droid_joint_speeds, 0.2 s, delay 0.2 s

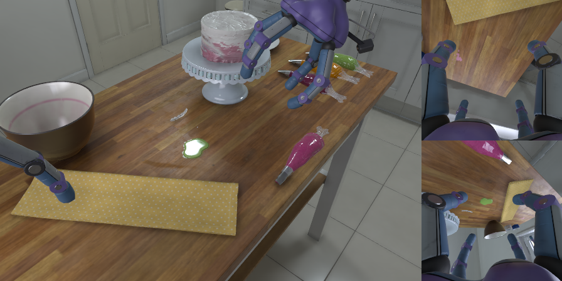R joints -36 129 78 -25 61 58, 646 -527 1099, 34 42 -84, 19 85 50, 137, tips 0 -82 179, 74 0 179, 0 74 179, -74 0 179. L joints 72 -21 42 56 -152 148, 738 6 1108, 0 0 -100, -40 -92 0, 195, tips 0 110 179, 110 0 179, 0 -110 179, -110 0 179. Camera 373 8 1434, 47 -60 -65, -78 -62 0

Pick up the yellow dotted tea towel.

[-0.07, -0.29, 0.21, 1.07, -0.53, -0.91, 0.44, 0.000, 0.028, 0.000, -0.002, 0.000, 0.000, 0.000, -0.002, 0.000, 0.002, 0.000, 0.000, 0.00, 0.00, -0.01, -0.01, 0.02, -0.01, 0.00, 0.000, 0.000, 0.000, 0.000, 0.000, 0.000, 0.000, 0.000, 0.000, 0.000, 0.000, 0.000]
